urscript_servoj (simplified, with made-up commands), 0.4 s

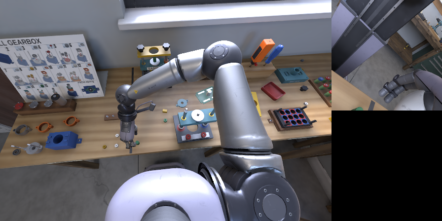R joints 104 6 62 103 142 58 84, 269 110 80, 0 0 -100, -97 25 0, 30, tips 13 18 104, 20 61 105, 5 61 105, -8 34 56. Torso joints 813. Base. Head -6 63. Camera 114 -7 615, 45 -5 -89, -10 -99 0
servoj([1.8119, 0.1029, 1.0905, 1.8033, 2.4703, 1.0202, 1.4697])
rq_move(159)
set_thumb([0.013, 0.018, 0.104])
set_index([0.020, 0.061, 0.105])
set_middle([0.005, 0.061, 0.105])
set_ring([-0.008, 0.034, 0.056])
set_torso([0.813])
set_base([0.000, 0.000, 0.0000])
set_head([-0.1004, 1.0984])

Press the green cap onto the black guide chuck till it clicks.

servoj([1.7905, 0.0912, 1.0741, 1.7908, 2.4581, 1.0002, 1.4685])
rq_move(157)
set_thumb([0.013, 0.017, 0.104])
set_ring([-0.008, 0.034, 0.055])
set_head([-0.0988, 1.0956])
